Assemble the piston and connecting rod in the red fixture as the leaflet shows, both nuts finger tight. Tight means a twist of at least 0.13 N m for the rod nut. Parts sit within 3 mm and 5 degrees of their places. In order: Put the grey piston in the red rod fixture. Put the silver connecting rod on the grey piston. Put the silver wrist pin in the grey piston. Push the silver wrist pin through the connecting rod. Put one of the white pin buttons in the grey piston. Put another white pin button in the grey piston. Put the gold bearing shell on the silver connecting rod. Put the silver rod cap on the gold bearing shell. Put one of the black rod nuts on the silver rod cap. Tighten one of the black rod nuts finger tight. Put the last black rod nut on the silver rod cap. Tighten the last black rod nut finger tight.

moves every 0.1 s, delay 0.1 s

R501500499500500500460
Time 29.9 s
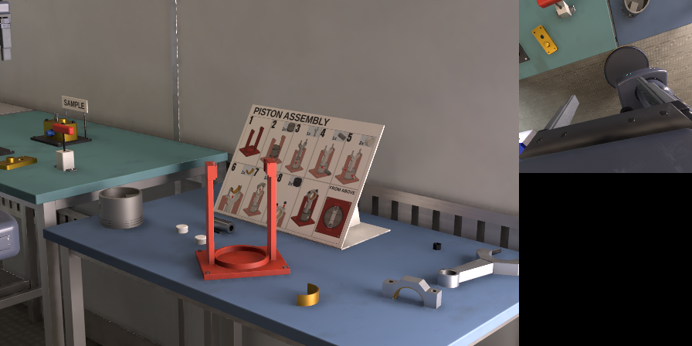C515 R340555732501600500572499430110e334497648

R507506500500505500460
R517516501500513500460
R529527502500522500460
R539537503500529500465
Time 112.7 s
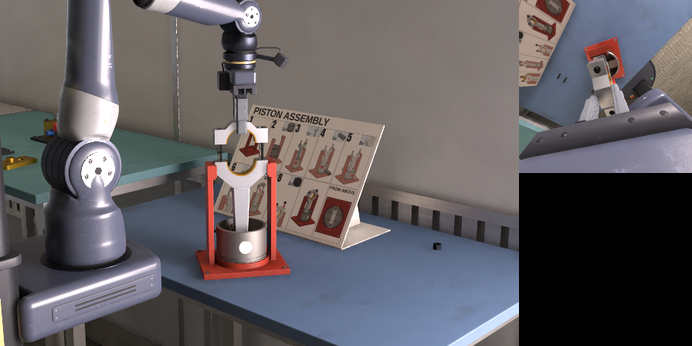C515 R485586661500600499519499402025e425497611

R500518499
R500517499
R500513499
R500507499
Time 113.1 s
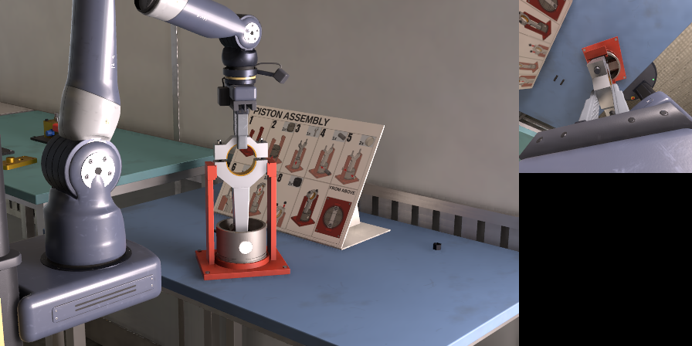C515 R485594661500600499519499402025e427498613

R500502500
hold
hold
R500499500
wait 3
R500500499500500500511
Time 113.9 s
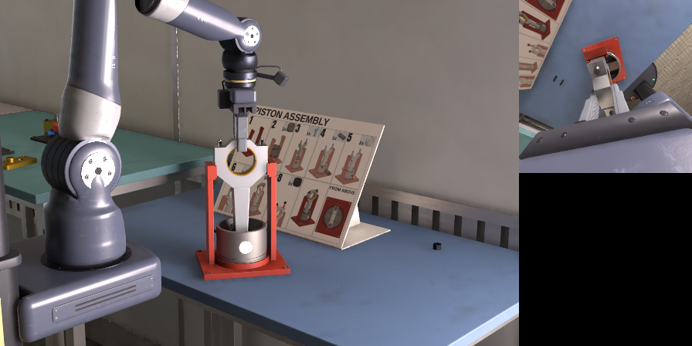C515 R485594661500600499519499402025e428498613

hold
hold
hold
hold
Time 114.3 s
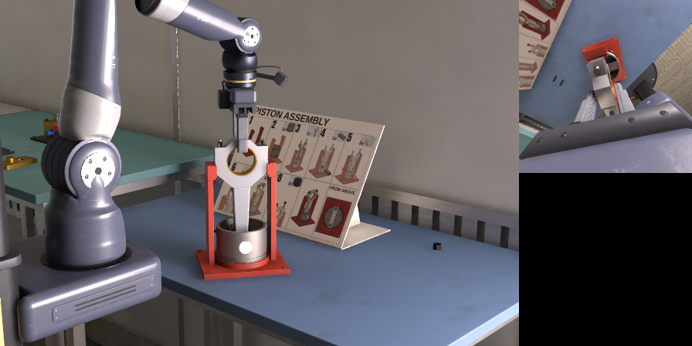C515 R485594661500600499519499402036e428498613

hold
R500488500
R502477501500499500500
R514473506499494498500
R529478513497488497500
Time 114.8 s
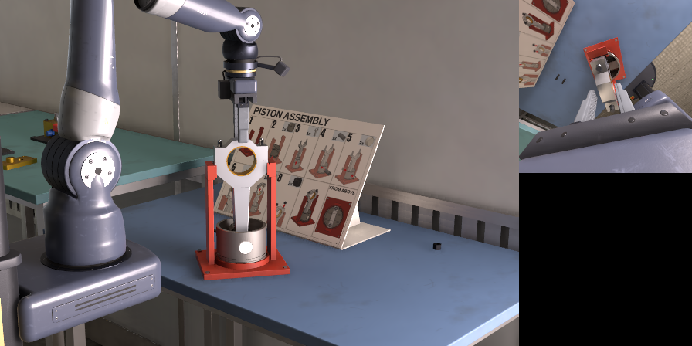C515 R486588662501600499521499402036e426497612

R541493519496482496500
R548510521496478496500
R546526521497479497500
R540536519499482499500
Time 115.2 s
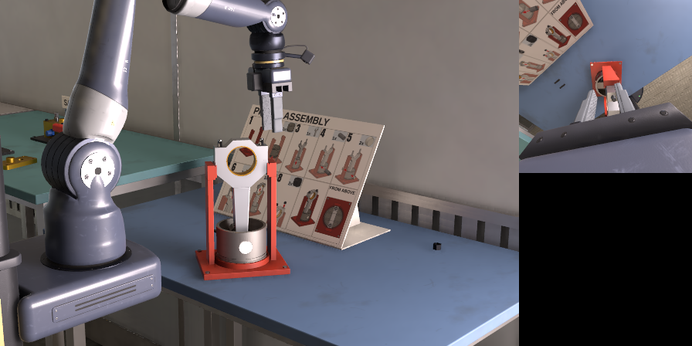C515 R505587670506600495547492412036e437501621

R534540518501486502500
R530539518503491505500
R524530517504495505500
R517520512503497503500
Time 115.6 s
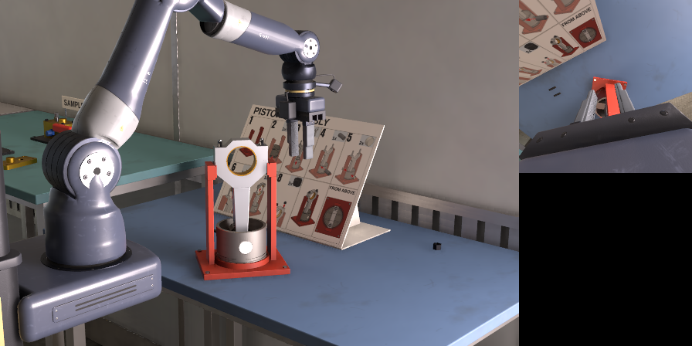C515 R519604678502600497562496422036e454510633

R508509506
R502502502501500500500
R499499500501500500500
hold
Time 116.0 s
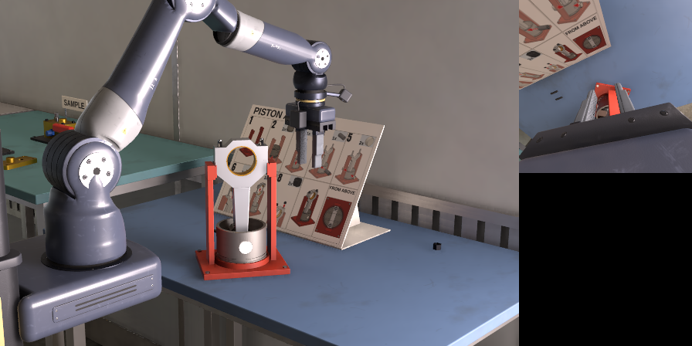C515 R523607681500600499564499423036e460515636

hold
B505494500
B514484500
B524472500
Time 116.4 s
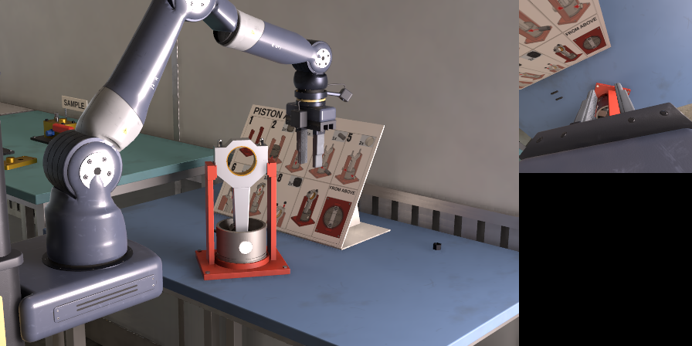C515 R524607681500600500564499423036e461515636

R503501499 B531464500
B536459500
B539456500
B538456500
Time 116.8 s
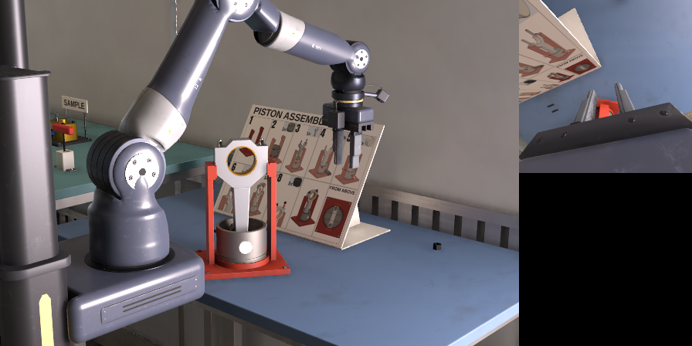C515 R546607679500600500564500423036e480515635

B533461500
B527469500
B519479500
B509490500
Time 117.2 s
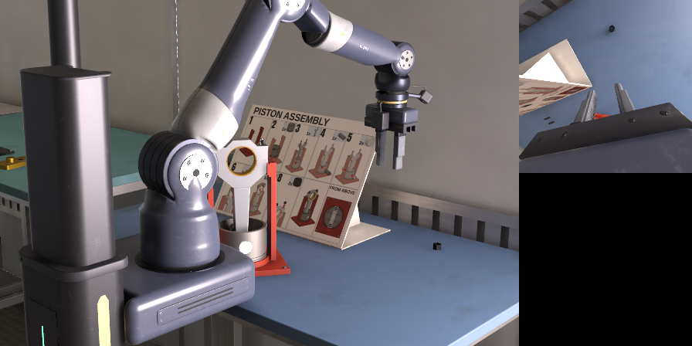C515 R567608678500600500564500423036e502515633

hold
hold
hold
hold
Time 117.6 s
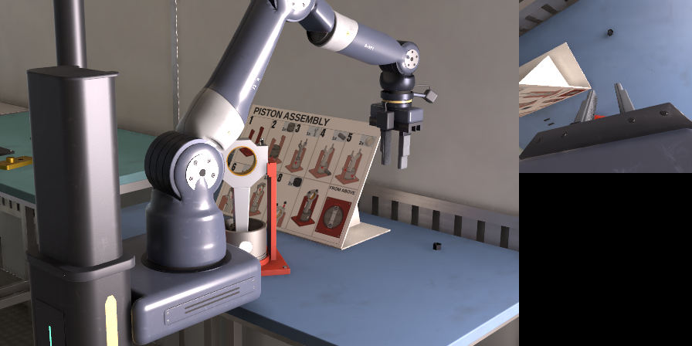C515 R568607678500600500564500423036e506514633

hold
hold
R506510501500496500500
R514522504500492500500
R523535506500488500500
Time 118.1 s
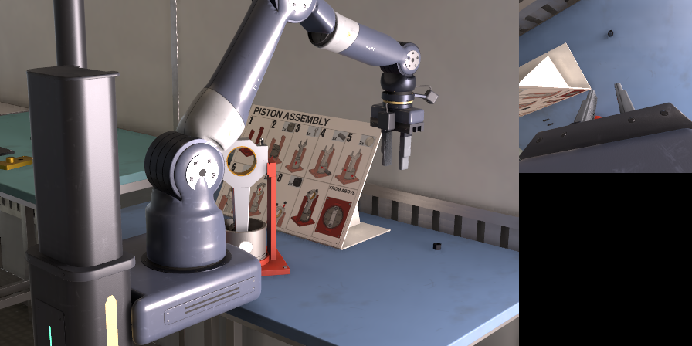C515 R569609678500600500566500424036e507516634

R529543507501485500500
R532548507501484500500
R532548507500483499500
R531548507500483499500
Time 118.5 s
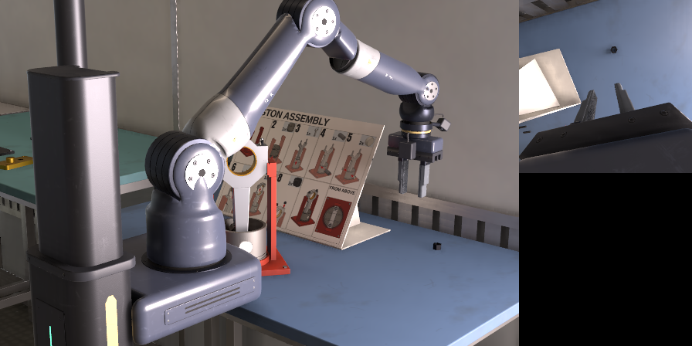C515 R581627681499600500580501439036e519529640

R529545506501485499500
R523534504501488499500
R516523503500491499500
R508511502
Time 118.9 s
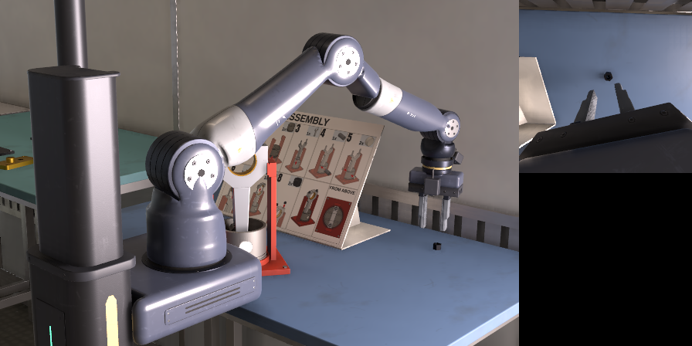C515 R594646684499600500591501459036e531547645

hold
R500499500
hold
R499501499
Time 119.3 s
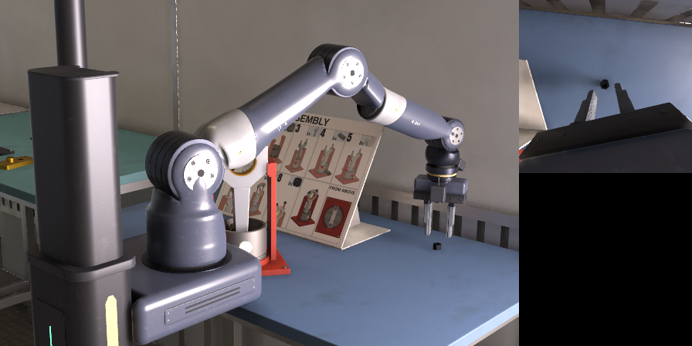C515 R596649685500600500593500462036e532551646

R499506500501498500500
R499511501501497500500
R499514501
R499512501
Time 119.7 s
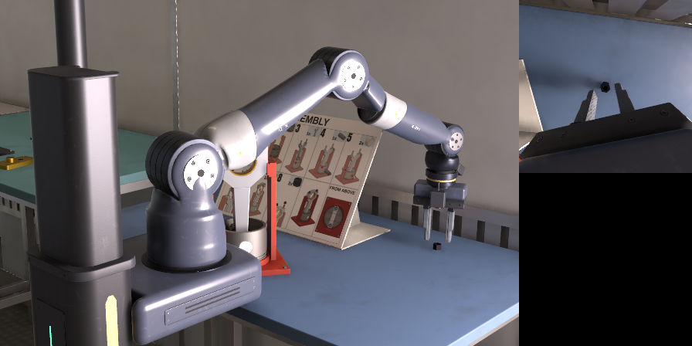C515 R596652685500600500594500465036e533552646

R499507500
hold
hold
R500499499500500500464
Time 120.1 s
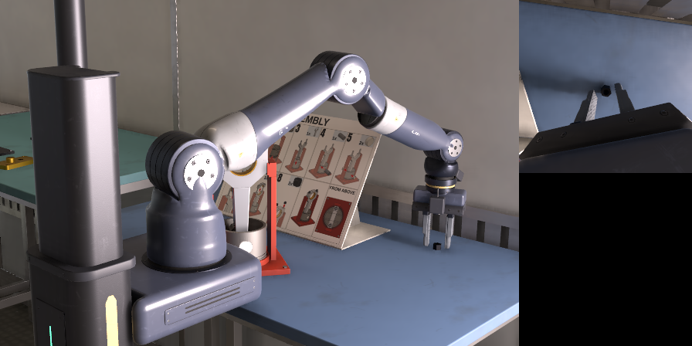C515 R596655685500600500594500465036e533554647

hold
hold
hold
hold
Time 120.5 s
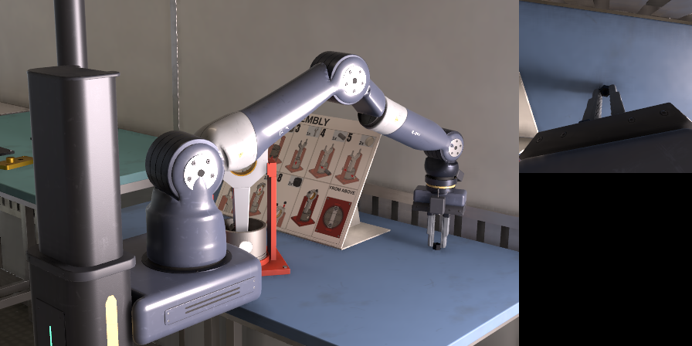C515 R596655685500600500594500465017e533555647

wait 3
R498486499500499500500
R495472499499498500500
R483463495497491501500
R469462491496484502500
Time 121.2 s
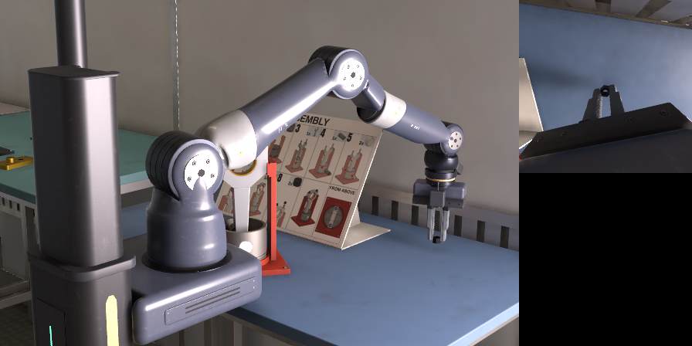C515 R595649685500600500594500466016e532551646

R459462489495478503500
R452462487495475504500
R450461486495474504500
R451460486496475504500
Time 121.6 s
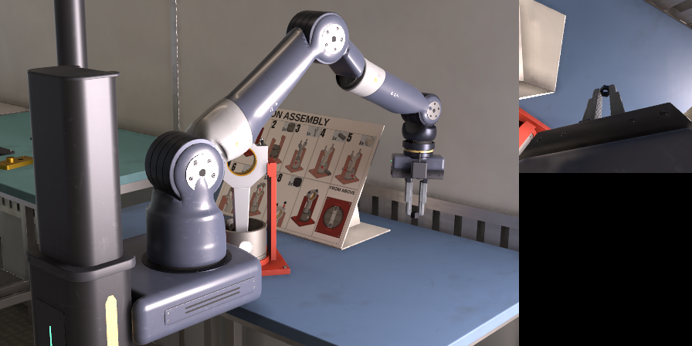C515 R579633681497600493600502496016e520532643

R452459487497474505500
R454460487498475505500
R453459487499475505500
R452458488500475505500
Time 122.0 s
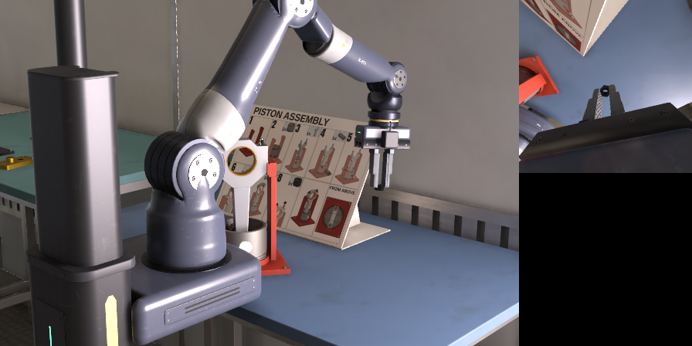C515 R558616676495599487594509533016e505516637

R451459488501474504500
R452461488501474504500
R450462488502473504500
R449465488503472503500
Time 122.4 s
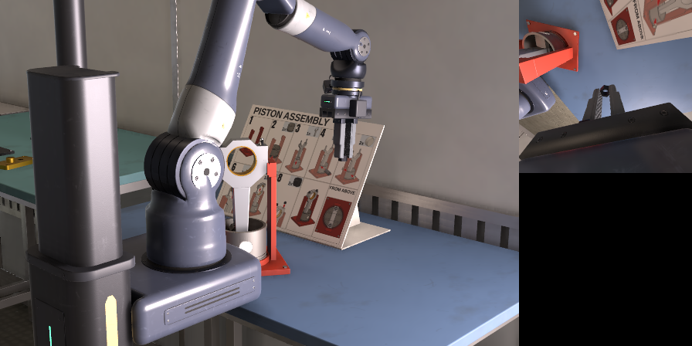C515 R537599671495599487574513566016e487503626

R447469487505471502500
R445472487506469502500
R443479488506468501500
R445487489506468500500
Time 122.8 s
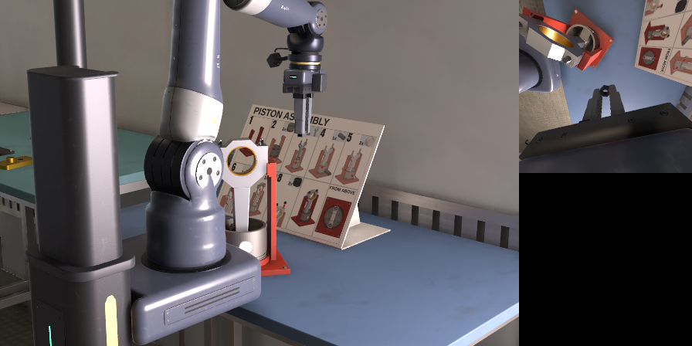C515 R515585666498600492538509592016e468497609

R456494491506474500500
R469498494505482500500
R484499497503490501500
hold
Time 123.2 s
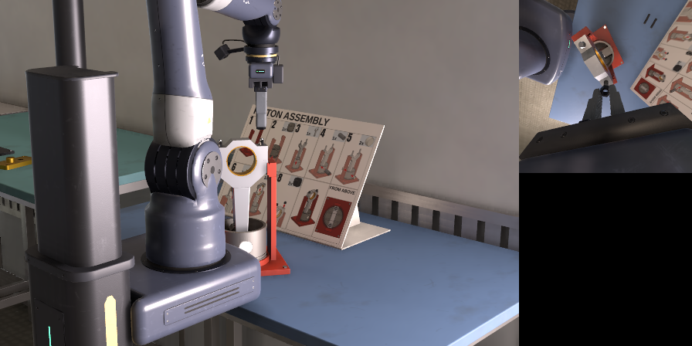C515 R495582663501600499501501600016e458497593

R500500500
hold
R501501500
R505506501499500500500
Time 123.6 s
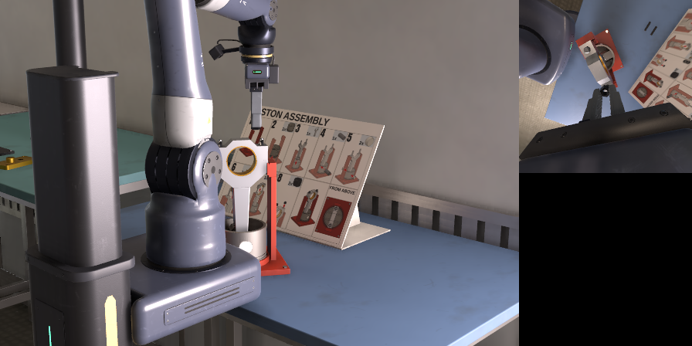C515 R494582663500600500498500600016e457497592

R509512501
R508512501499500500500
R503508500
R501504500
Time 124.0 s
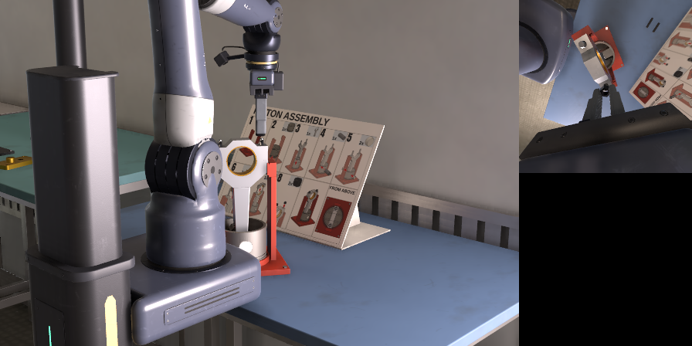C515 R496586663499600499498501600016e459497595

R500503500
R500504499
R500505499
hold
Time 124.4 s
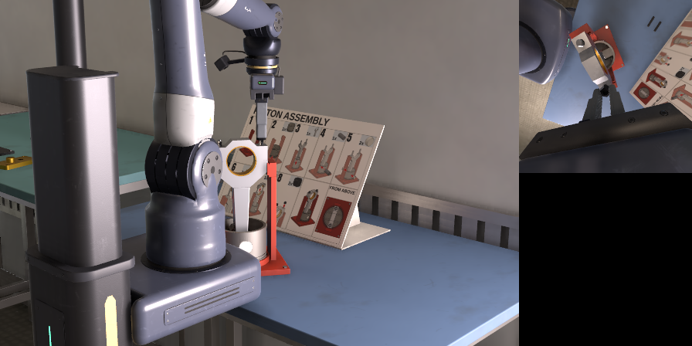C515 R496588663500600499498501600016e459496596

R501501500
hold
hold
hold
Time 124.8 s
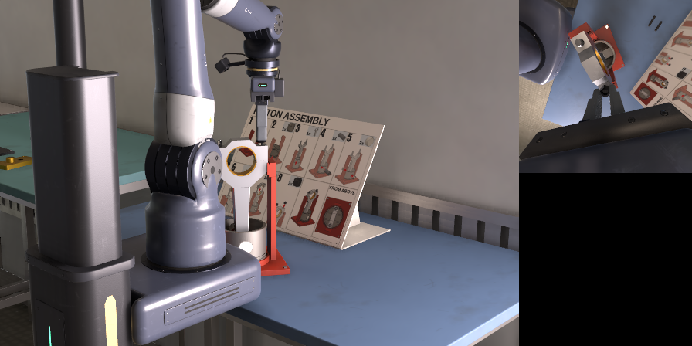C515 R497589663499600499498501600016e460496597

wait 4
R501500499500523500500
R501500499500546500500
R501500500500554500500
R501500500500555499500
